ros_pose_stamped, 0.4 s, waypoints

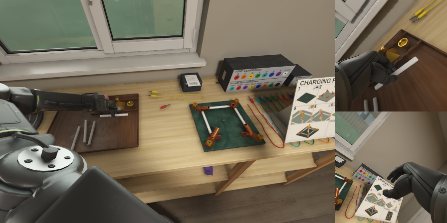R 511 -288 372, 58 27 -76, 69 32 64, 28, tips 13 19 105, 20 59 105, 5 60 105, -8 34 55, -18 33 50. L 399 553 43, 0 0 -100, -77 -64 0, 8, tips 12 -27 105, 20 -47 106, 5 -48 105, -9 -35 49, -18 -35 44. Base. Head 32 48. Camera 119 42 630, 57 36 -74, 53 -85 0
right_pose: {position: {x: 0.5111, y: -0.2879, z: 0.3715}, orientation: {x: 0.506, y: 0.791, z: 0.289, w: 0.184}}
right_gripper: {position: 0.0282}
right_thumb: {thumb_x: 0.0129, thumb_y: 0.0189, thumb_z: 0.1048}
right_index: {index_x: 0.0198, index_y: 0.0594, index_z: 0.1053}
right_middle: {middle_x: 0.0051, middle_y: 0.0600, middle_z: 0.1053}
right_ring: {ring_x: -0.0082, ring_y: 0.0340, ring_z: 0.0555}
right_little: {little_x: -0.0181, little_y: 0.0328, little_z: 0.0497}
left_pose: {position: {x: 0.3990, y: 0.5534, z: 0.0426}, orientation: {x: -0.904, y: 0.427, z: 0.002, w: 0.001}}
left_gripper: {position: 0.0076}
left_thumb: {thumb_x: 0.0122, thumb_y: -0.0273, thumb_z: 0.1051}
left_index: {index_x: 0.0200, index_y: -0.0471, index_z: 0.1059}
left_middle: {middle_x: 0.0052, middle_y: -0.0479, middle_z: 0.1052}
left_ring: {ring_x: -0.0086, ring_y: -0.0349, ring_z: 0.0488}
left_little: {little_x: -0.0180, little_y: -0.0345, little_z: 0.0441}
base: {forward: 0.0000, left: 0.0000, turn_left: 0.000}
head: {pan: 0.560, tilt: 0.837}

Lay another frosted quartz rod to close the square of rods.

right_pose: {position: {x: 0.5109, y: -0.2880, z: 0.3715}, orientation: {x: 0.506, y: 0.791, z: 0.290, w: 0.184}}
right_thumb: {thumb_x: 0.0130, thumb_y: 0.0190, thumb_z: 0.1049}
right_index: {index_x: 0.0197, index_y: 0.0589, index_z: 0.1052}
right_ring: {ring_x: -0.0083, ring_y: 0.0340, ring_z: 0.0549}
right_little: {little_x: -0.0180, little_y: 0.0329, little_z: 0.0497}
left_pose: {position: {x: 0.4011, y: 0.5524, z: 0.1130}, orientation: {x: -0.903, y: 0.431, z: 0.001, w: 0.003}}
left_gripper: {position: 0.0000}
left_thumb: {thumb_x: 0.0135, thumb_y: -0.0369, thumb_z: 0.1023}
left_index: {index_x: 0.0193, index_y: -0.0428, index_z: 0.1047}
left_middle: {middle_x: 0.0052, middle_y: -0.0444, middle_z: 0.1037}
left_ring: {ring_x: -0.0089, ring_y: -0.0351, ring_z: 0.0487}
left_little: {little_x: -0.0176, little_y: -0.0339, little_z: 0.0444}
